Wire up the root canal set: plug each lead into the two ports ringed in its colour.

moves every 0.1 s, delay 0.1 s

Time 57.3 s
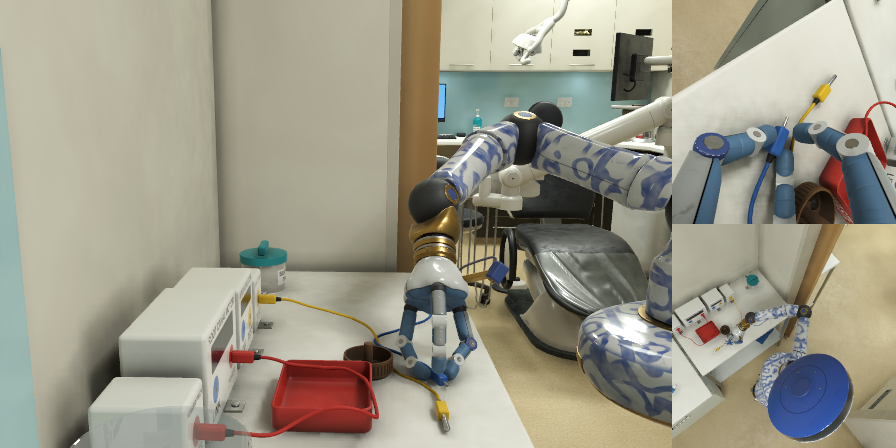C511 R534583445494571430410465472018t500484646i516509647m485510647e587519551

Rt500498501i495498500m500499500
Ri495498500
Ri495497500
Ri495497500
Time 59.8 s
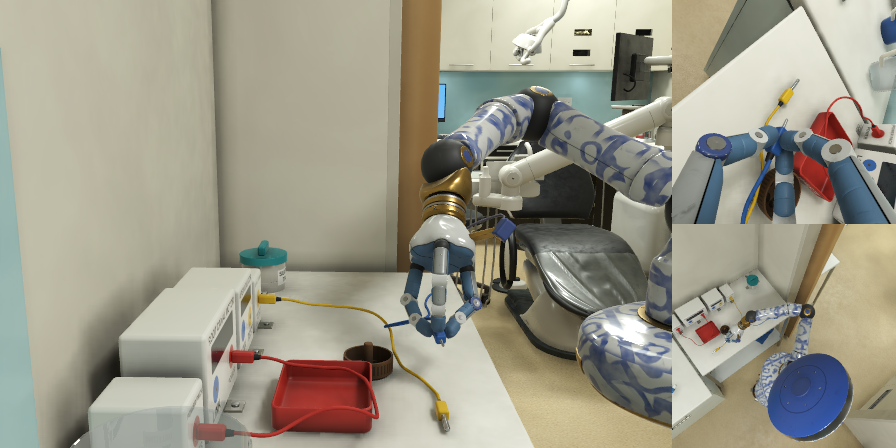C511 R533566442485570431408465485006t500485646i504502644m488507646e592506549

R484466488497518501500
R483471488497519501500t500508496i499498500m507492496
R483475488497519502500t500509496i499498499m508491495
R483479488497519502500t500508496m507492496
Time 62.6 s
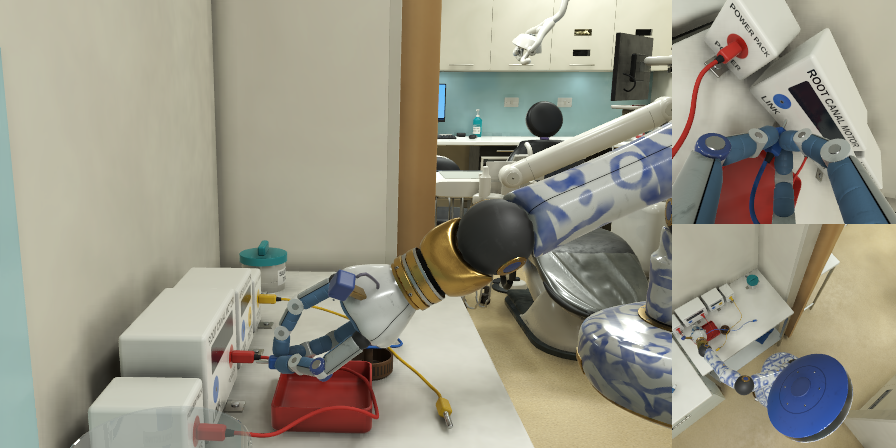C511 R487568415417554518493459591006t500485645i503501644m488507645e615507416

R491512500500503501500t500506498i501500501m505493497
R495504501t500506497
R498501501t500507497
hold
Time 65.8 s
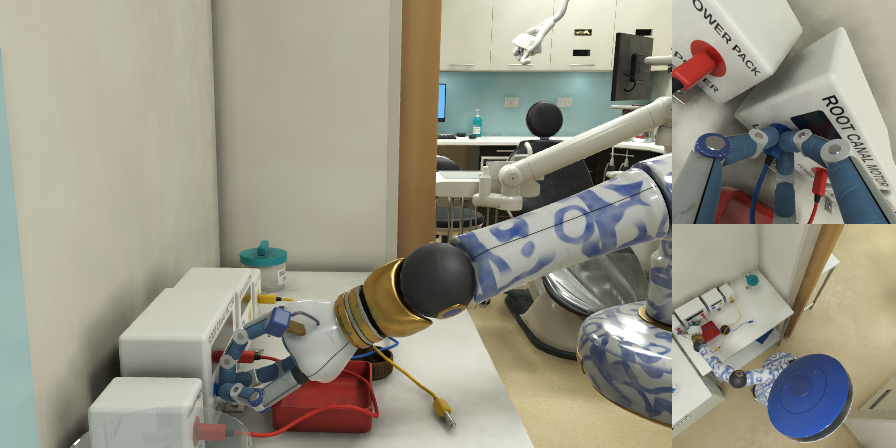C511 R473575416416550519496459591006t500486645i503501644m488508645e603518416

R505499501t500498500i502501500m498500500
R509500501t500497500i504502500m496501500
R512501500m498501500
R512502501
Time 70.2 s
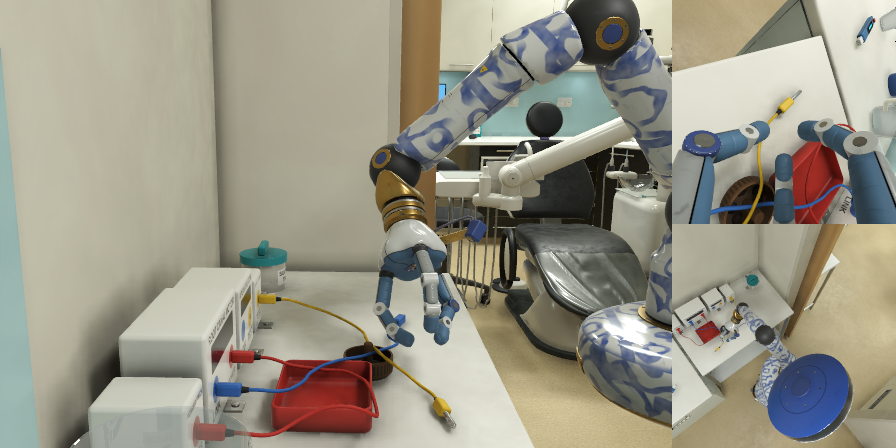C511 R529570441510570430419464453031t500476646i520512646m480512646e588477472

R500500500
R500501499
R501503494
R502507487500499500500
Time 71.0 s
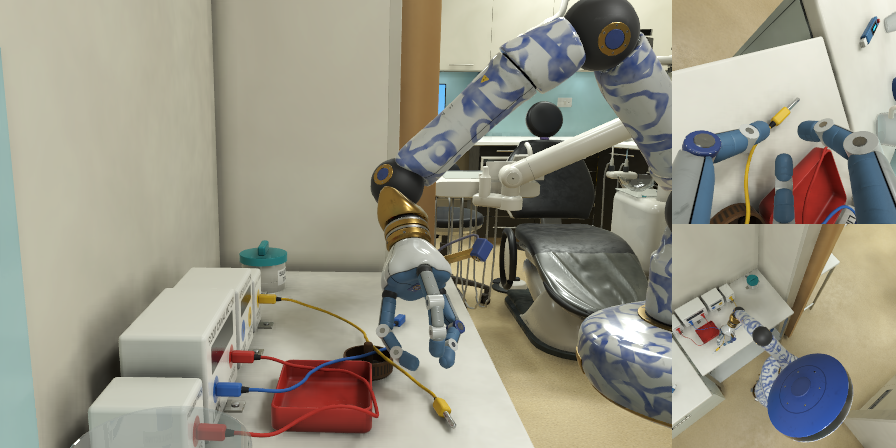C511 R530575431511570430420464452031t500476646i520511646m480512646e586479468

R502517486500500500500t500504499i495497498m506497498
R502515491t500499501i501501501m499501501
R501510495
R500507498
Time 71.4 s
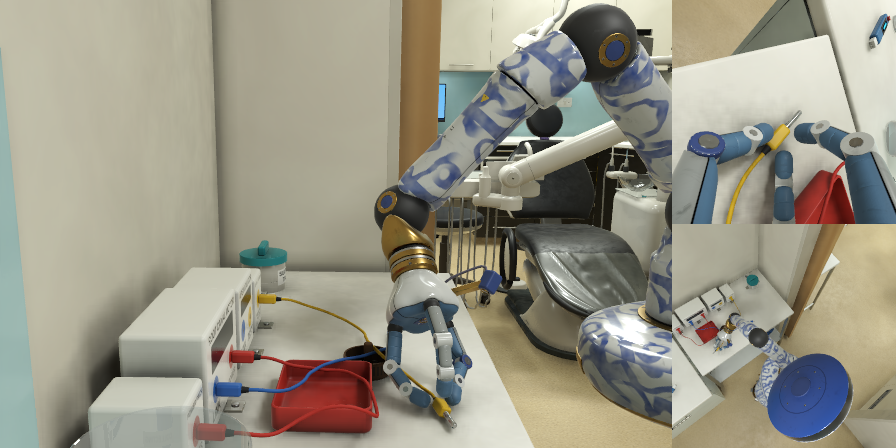C511 R531583424511570430420465452023t500480646i517510645m484509645e584483464

R500505499
Rt500496502
Rt500494502m497500501
hold
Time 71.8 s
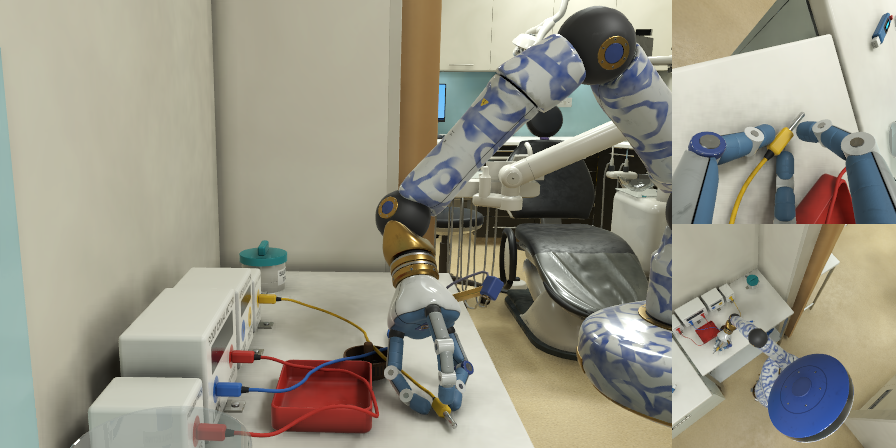C511 R532584424511570430420465452025t500482645i519511647m483511646e583484464

Rt500493503
R499503499t500492503m496500501
Rt500496503i498498500m499498501
Rt500501502i496497500m502497501
Rm503497501
Rt500502501i495498500m504497500
Rt500502501i495498500m504497500
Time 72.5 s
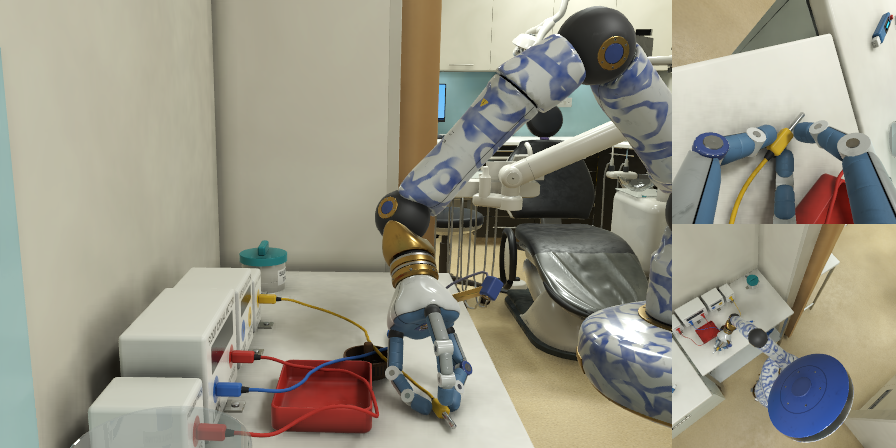C511 R532584423511570430420465452019t500484645i516509647m485509646e583484464

Rt500497501i495498500m499499500
Ri495497500
Ri495497500
Ri495497500
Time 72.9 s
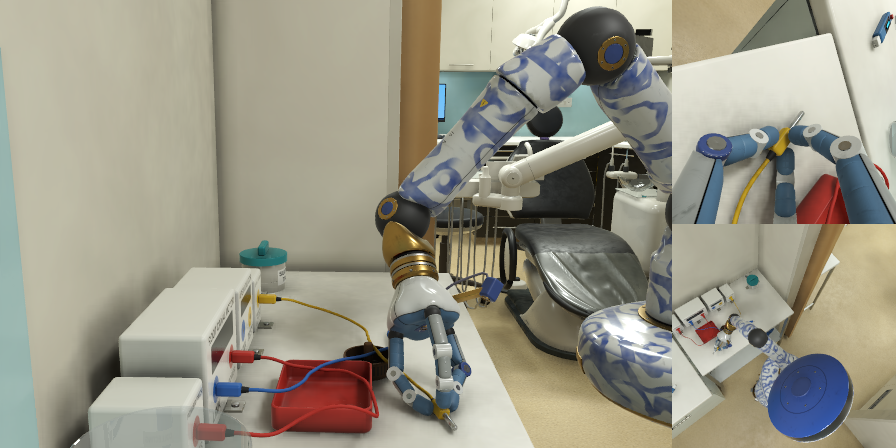C511 R532584423511570430420465452013t500486645i511507647m487509647e583484464

R500501500t500499501i498498498m502497499
Rt500502500i495496496m506495497
Rt500505498i491494494m510493495
Rt500506497m510493494
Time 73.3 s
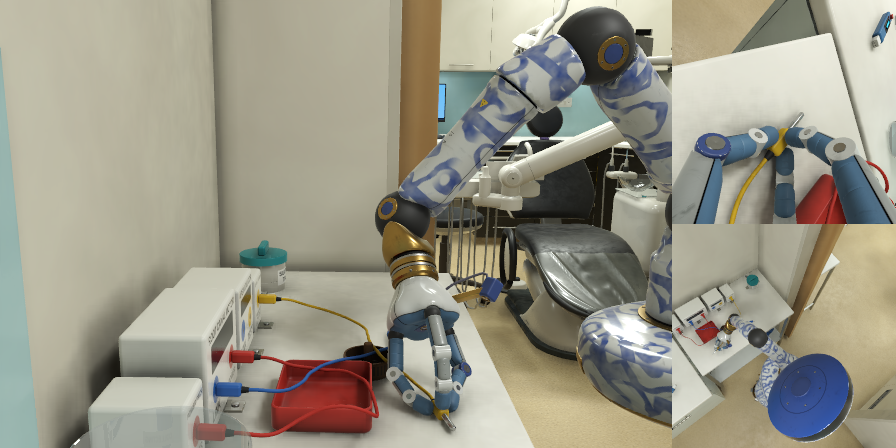C511 R532584423511570430420464452010t500486645i508505646m487508646e583484464

R500498500i492496495
R500493501m509494495
R502488501i494497496
R503486500t500503499i500500501m505495497
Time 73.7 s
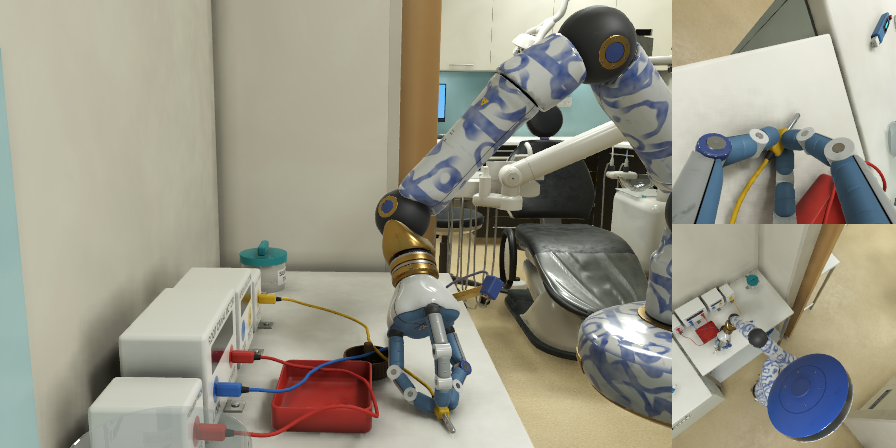C511 R531583423511570430420464452006t500486645i505503644m488508646e584483464

R503488500i501501501
R503491500m505494497
R502495500t500504498
hold
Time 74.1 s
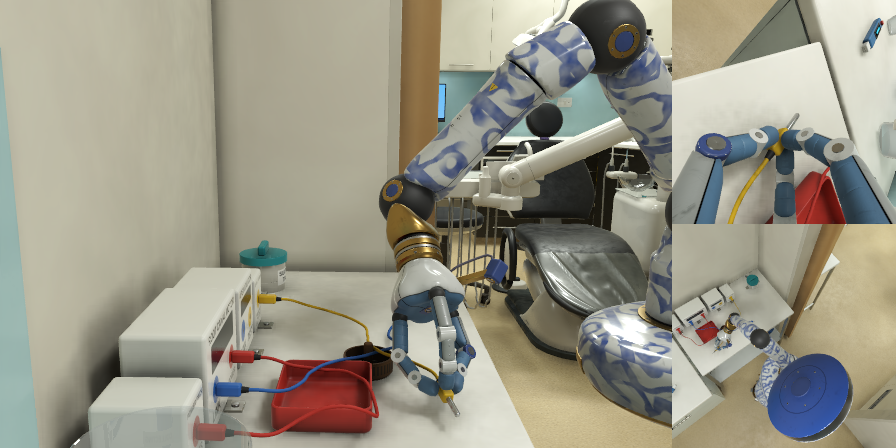C511 R533578423511570430420464452007t500486645i505503645m488508646e587480465

hold
R500494502500502500500
R500488505499505500500i501500501m505493497
R500480510499510500500
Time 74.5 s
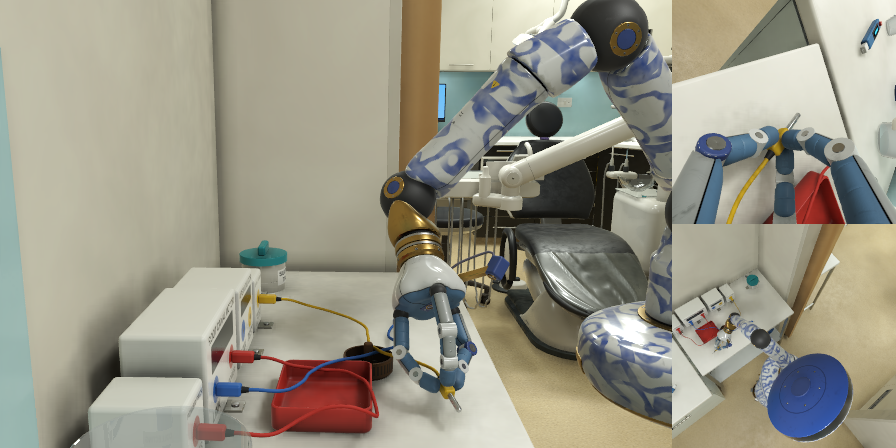C511 R533577423510570430419465453007t500486645i506503645m488508646e588479465

R500474514499514500500
R499471516499517500500
R497473517499518499500t499505498m505493496
R495476517498518500500
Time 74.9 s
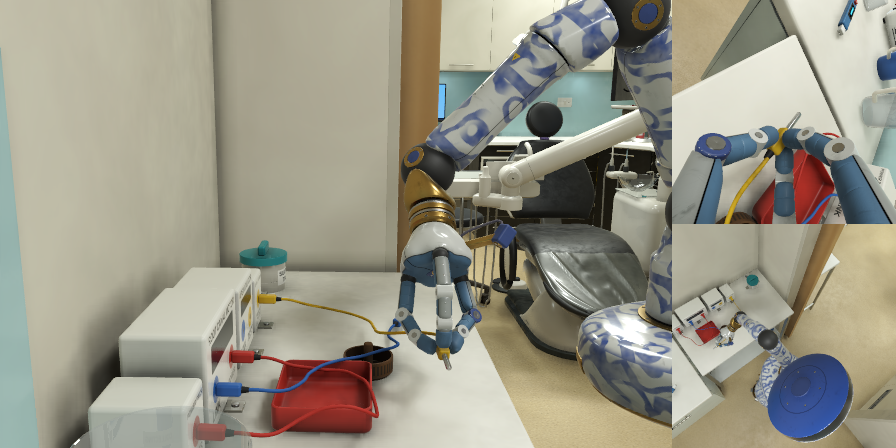C511 R532566429496569428412464470008t500486645i506503645m488507646e597471470

R493479517498519500500
R492483518499519500500
R491486518499519501500t499506497i500499500m505493496
R491488517499519501500
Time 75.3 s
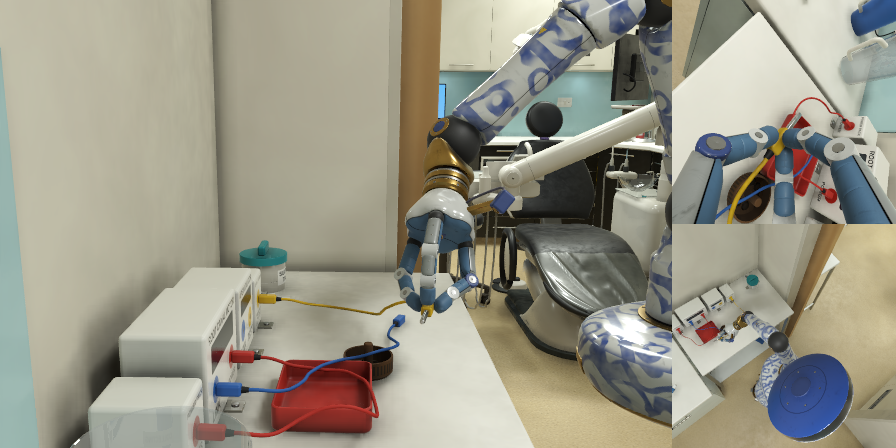C511 R529557437475568431407464497008t500485645i507503645m488507646e608464476

R490490517499519501500
R488493517499519501500
R487496517499519501500
R487497517499518501500
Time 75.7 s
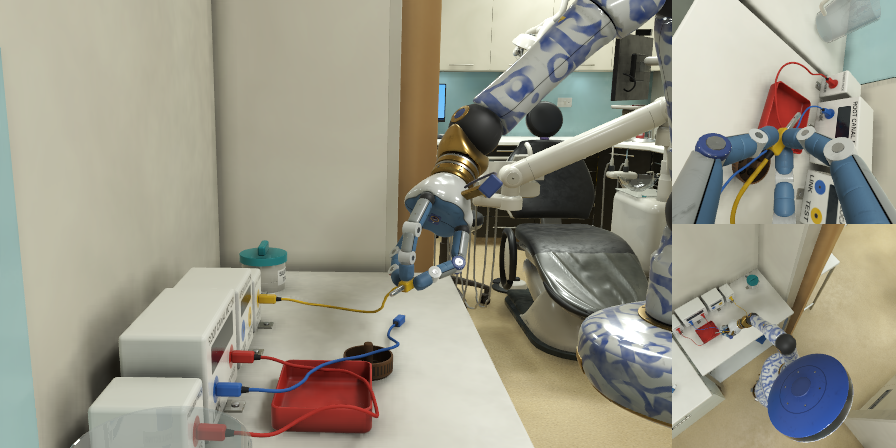C511 R524553445455566439411462525008t500486645i507503645m488507646e615461479

R486500517499519501500
R485502516499519501500t499507497i499499499m506492495
R484504516499519501500i498499499m507491495
R483507517499519501500t499508496m508491494
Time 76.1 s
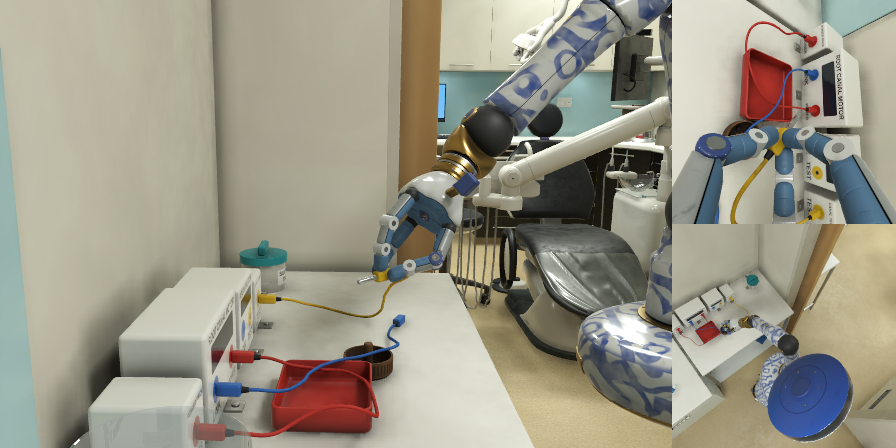C511 R517553452439564453422462549008t500486645i506503645m488507646e618460480

R482510517500519502500t499508496e492504487
R481513517500519502500t499508496e489507480
R479514516500520502500t499508496m508490494
R477518516500520502500
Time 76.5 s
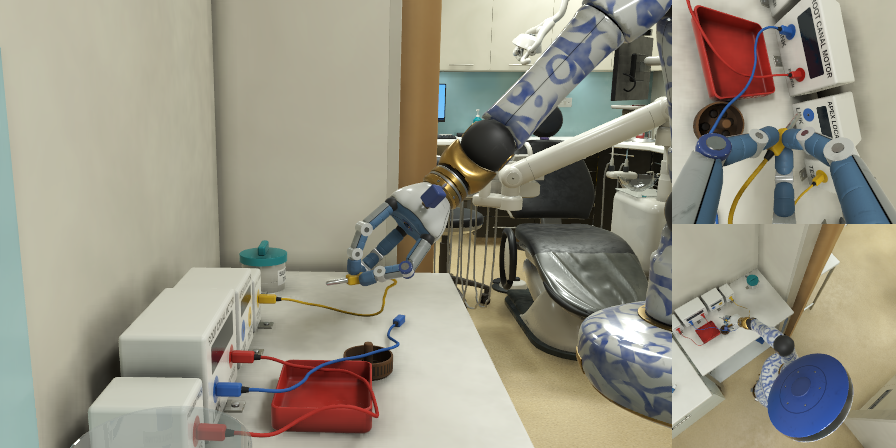C511 R509557460428563471439462570007t500486645i506503645m488507646e614462475

R476521516500519502500
R475524516500518502500
R475526515500517502500
R476523511501513502500
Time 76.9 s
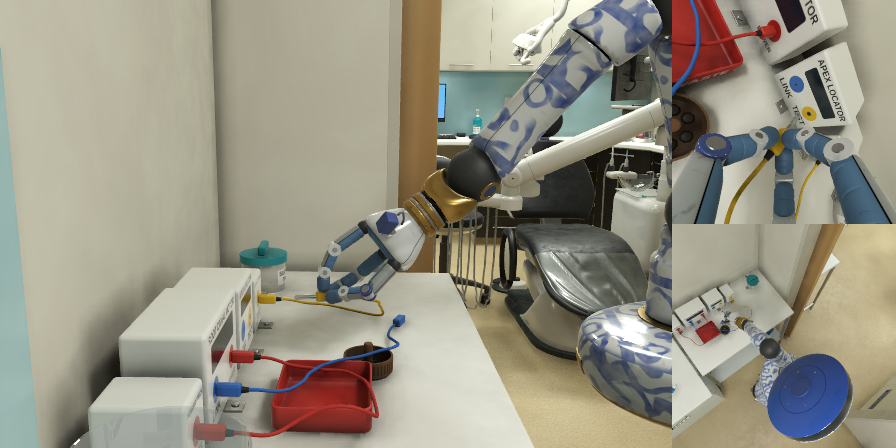C511 R499566468421561493462461584007t500486645i506503645m488507646e604470461

R479518507501509501500
R485511505500505501500
R491504502
R496501500t499504498i501500500m505493497
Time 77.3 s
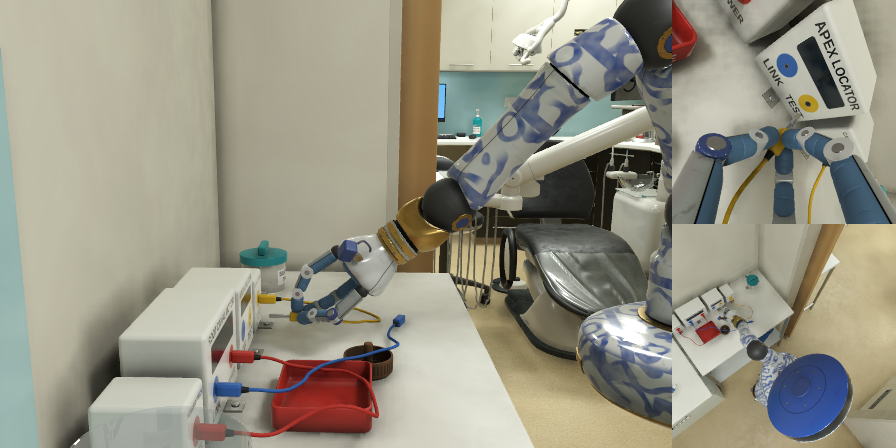C511 R490575473421561505476461589007t500486645i506503645m488507646e596479452

hold
Rt499505498
Rm505493496
Rt500502499i498499499m503497498
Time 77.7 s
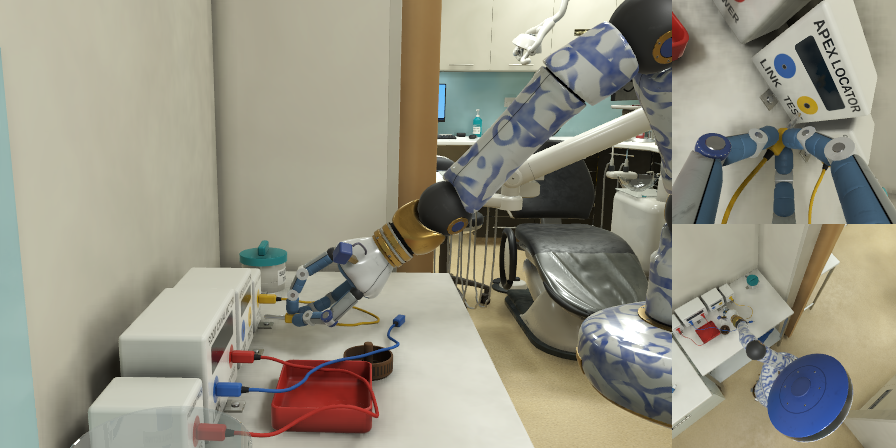C511 R489575473420560505476460589008t500486645i507503645m488507646e595480452

R497499501500500499500
R493499502500500497500
R489500502500501497500i500501500m502497498
R487499502500501498500t500504498i499500499m503496498
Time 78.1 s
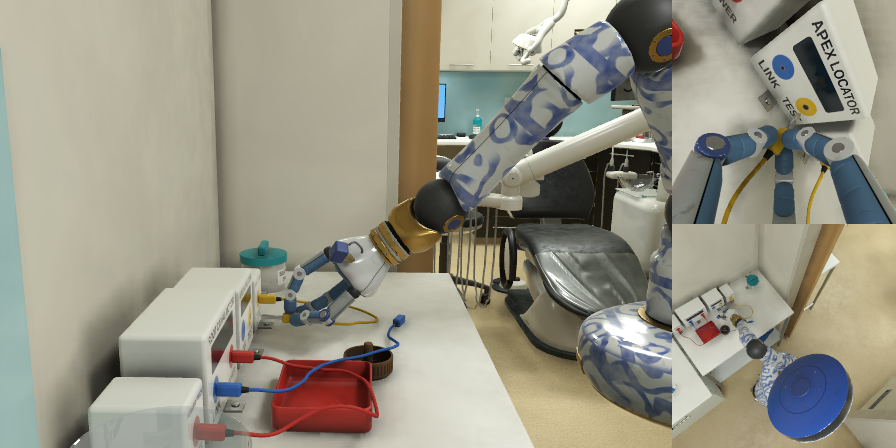C511 R488575473421562505475461589008t500485645i506503645m488507646e594480454

R488499501500500498500t500505498i498499498m504495497
R489499502t500503499i499500499m503497498
R491500501t500503499i499500500m503496498
R493500500t500504498i498499499m504495497
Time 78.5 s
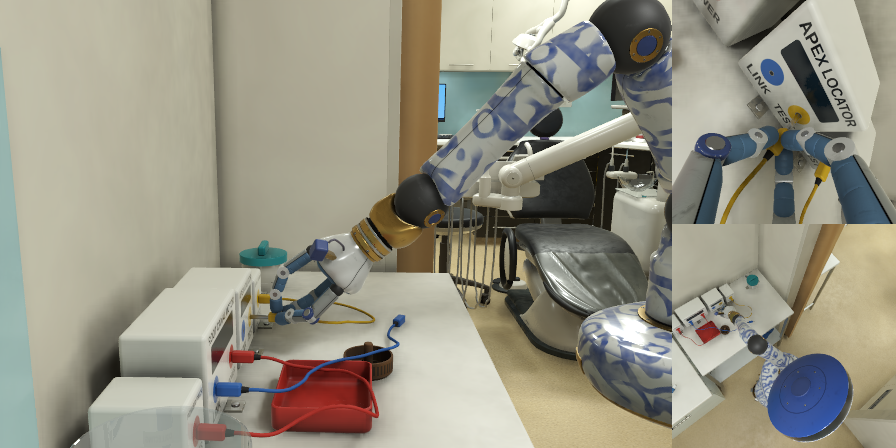C511 R483575474423564506475462589008t500485645i505503644m488507646e590480458

Rt500503499i501500501m502497499
Ri500499500m504497498
Rt500504498i499499500m505497498
Rt500505498i496498498m507496497
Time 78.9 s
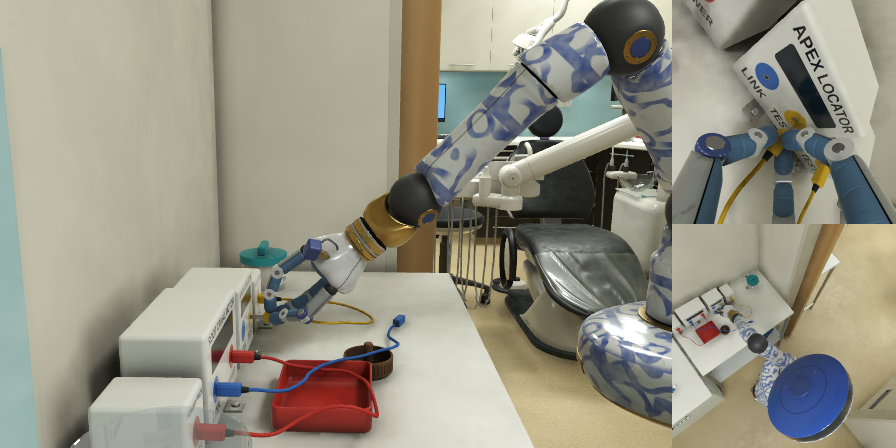C511 R481575474423564506475462589008t500485645i505502644m487507646e589481459

R498500500500500501500t500508496i493497496m509494495
R498501500500500503500t500513494i487493491m516491491e500506488
R497501500500500505500t500515492i485491489m519489488e500510482
R495502500500500506500i485491489
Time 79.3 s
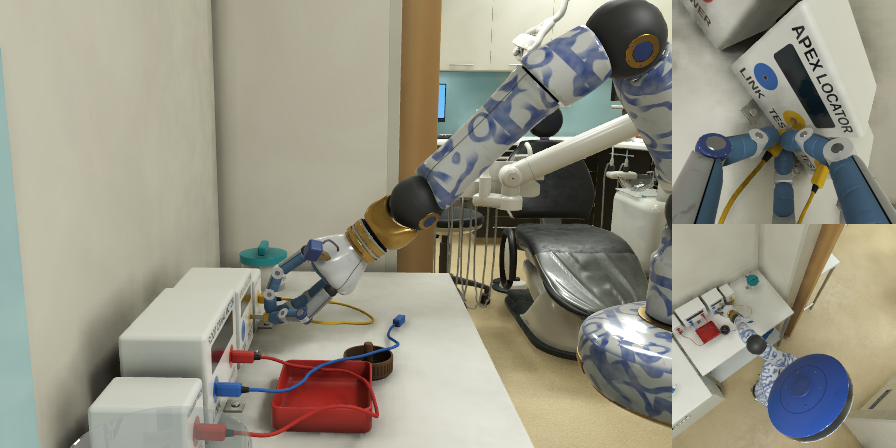C511 R481575474422562506476461589005t500486645i504502643m488507646e589482457

R494502501501500505500i487491490
R493502500501500503500
R493502500t500515492i488492491
R493502500
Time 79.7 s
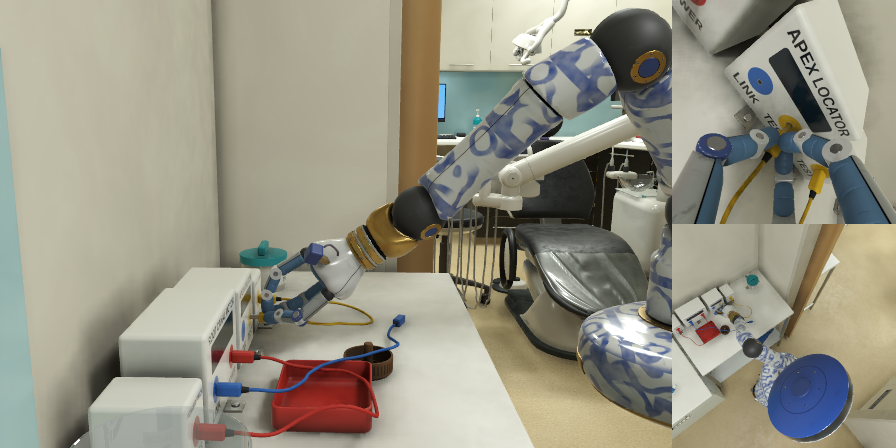C511 R479575474418557506478459589004t500486645i503501642m488507646e589485451

R492503500
R490503500
R489503501i490493493m519490488
R488504501t500513493i489494493m519489487
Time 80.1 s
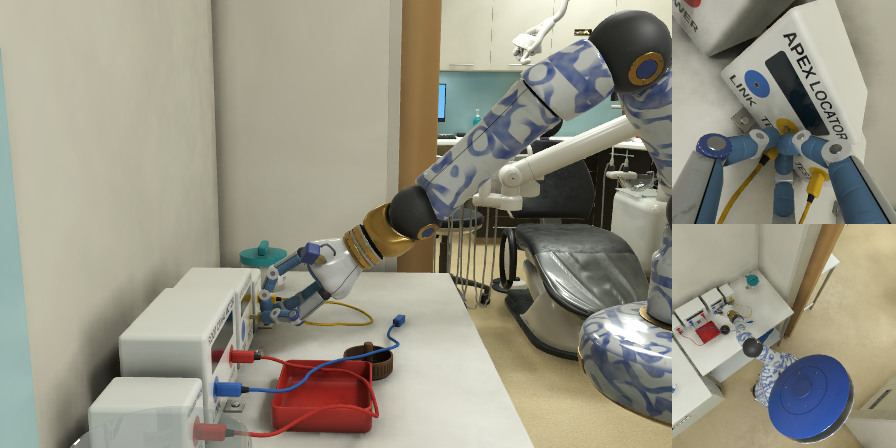C511 R478574474418557506478459589002t500487645i500500640m488507645e588486451

R488504500
hold
R495506501500500500500i494496497m514488490
R500505502t500507496i500500501m508492494
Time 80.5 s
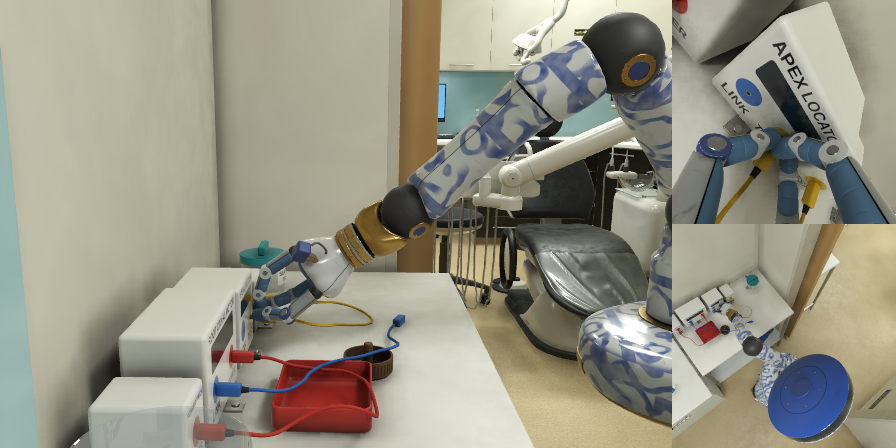C511 R475574474418557506478459589002t500488644i497498638m495509643e587487453

R503503502t500498500i511507506m497498500
R504502501t500493502i519512508m490502503
R504501501t500492503i519512508m489503503
R506500500t500493503m490502503
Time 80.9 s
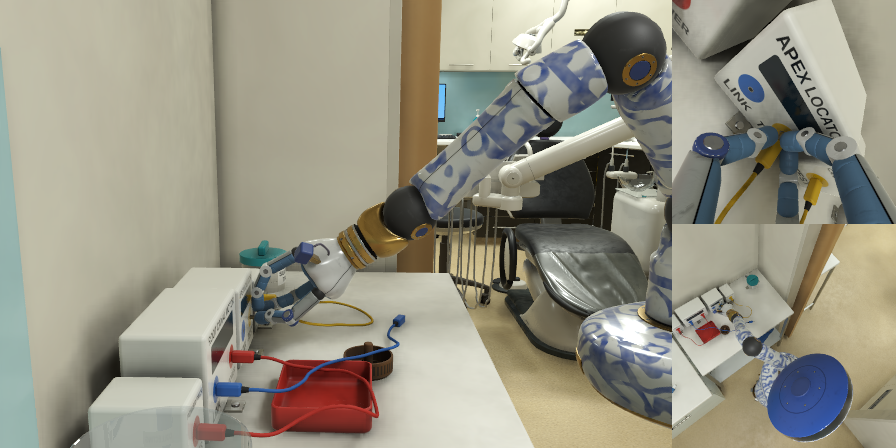C511 R476574474418557506478459589012t500483645i509505644m490510645e587486452

R509500500t500497501m494500501
R511502501i503502501
R511503501
R507502500t500501500m500499500
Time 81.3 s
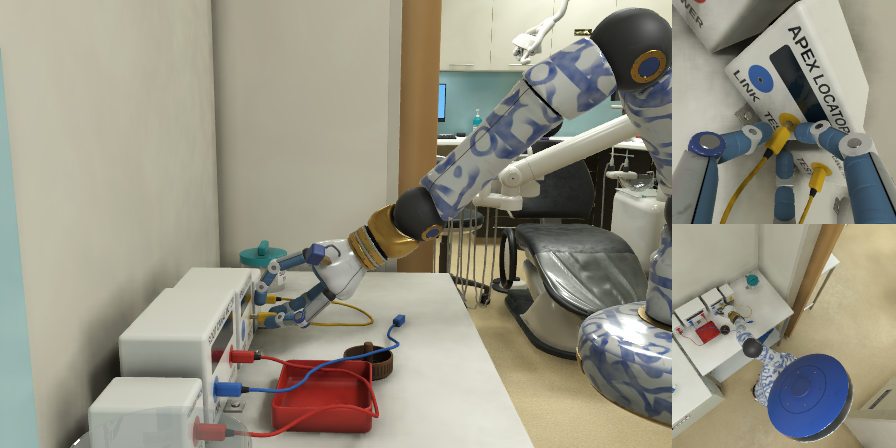C511 R480575474418557506478459589025t500479647i517510646m482511647e589485451

hold
hold
hold
R503500500500499502500
R506500500500498504500
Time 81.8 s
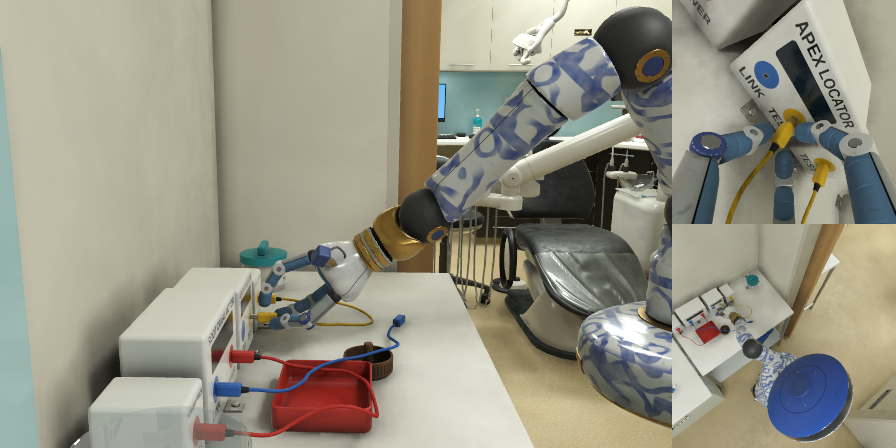C511 R481575474418557506478459589025t500480647i518510647m482510647e590485450

R508499500500498504500
R508499499500498503500e504504489
R505500500501499502500e503504491
hold
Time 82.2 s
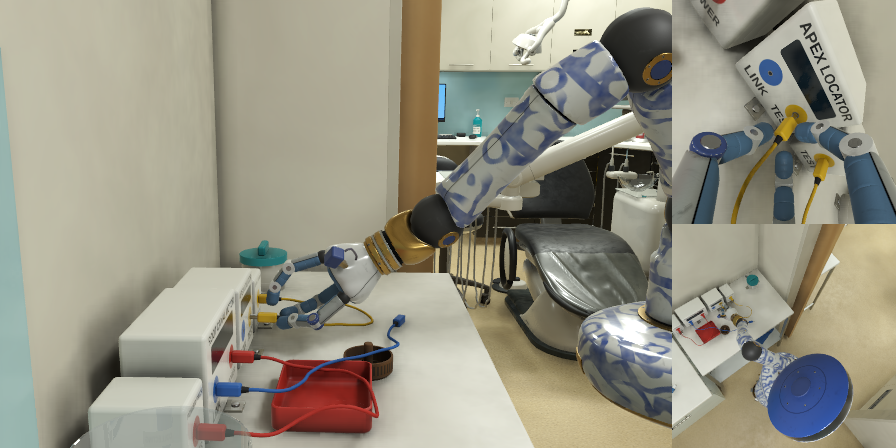C511 R484575474415552503478458588025t500480647i518510647m482510646e591486447

hold
Rt500503500i498498500m502499500
Rt500506500i496497500m504498500
Ri496497500m504498500
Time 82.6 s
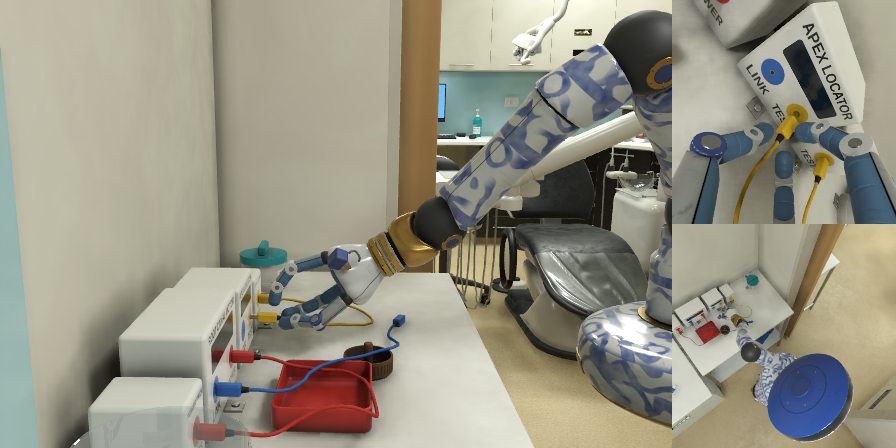C511 R485575474414552504478457587024t500480647i517510647m483510647e592487446

Rt500506500i495498500m504498500
Rt500506500i495498500m504497500
Rt500506500i495497500m504497500
Rt500506500i495497500m504497500
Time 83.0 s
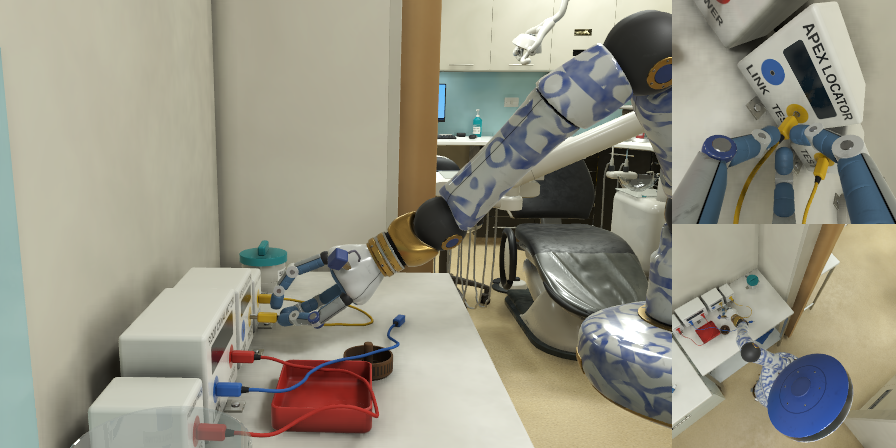C511 R485575474414552504478457587011t500488647i512507647m487507647e592487446

Rt500501500i495497500m505498500
R499499501t500500499i495497500m505497500
R497499501i495497499m501500499
R495500500i495497499
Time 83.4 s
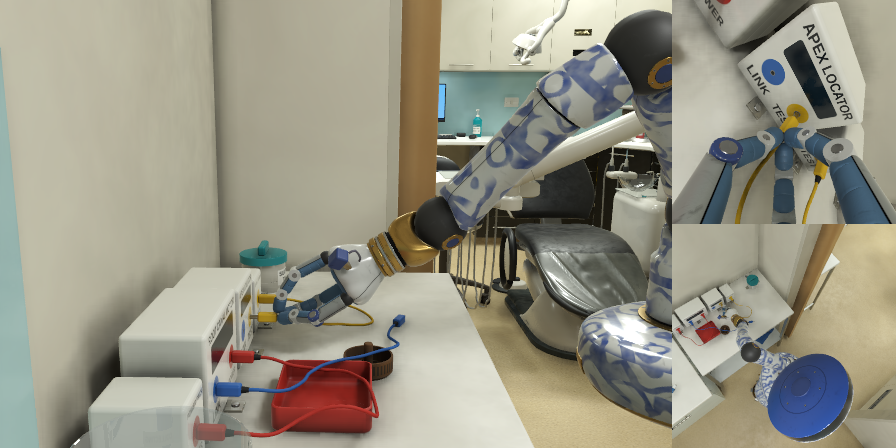C511 R485575474415552504478457587003t500490648i507504647m491505648e592486446

R494500500i495497499
R494500501t500507497i493496495m510495495
R495500501
hold
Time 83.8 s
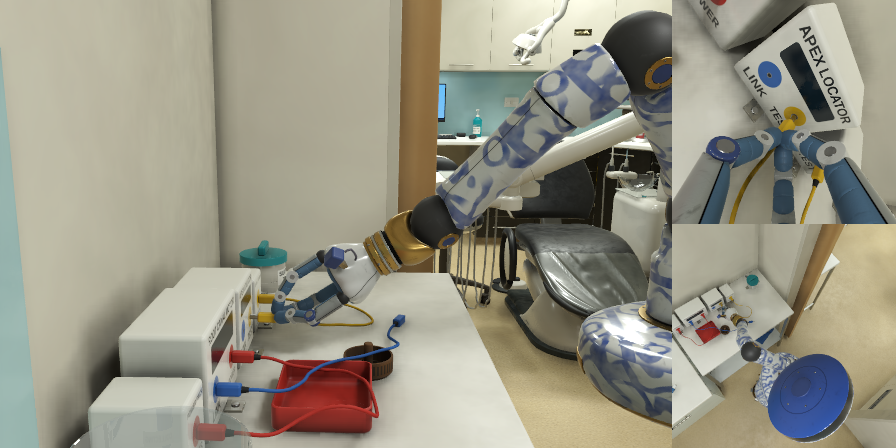C511 R483575474415552504478457587001t500490647i503502647m490505647e591487447

Rt500506497
hold
R495500500
R492500500
R488501500
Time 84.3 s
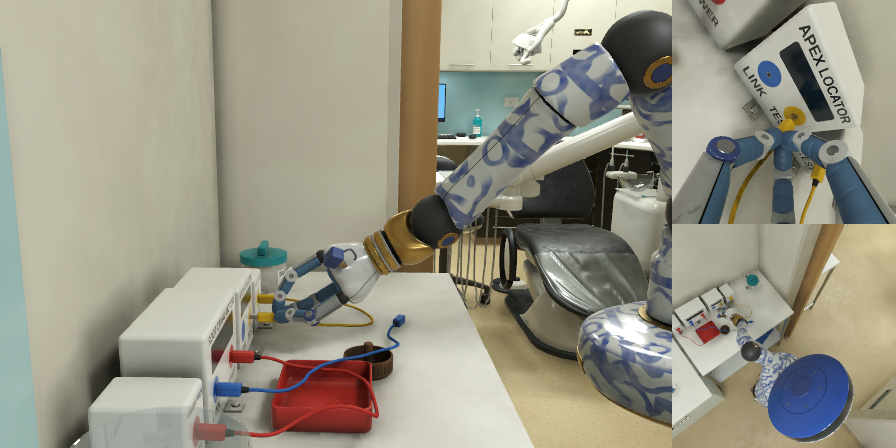C511 R483575474415552504478457587000t500490647i503502645m490504647e591487447

R486501501499500501500
R487501501
hold
R493501500
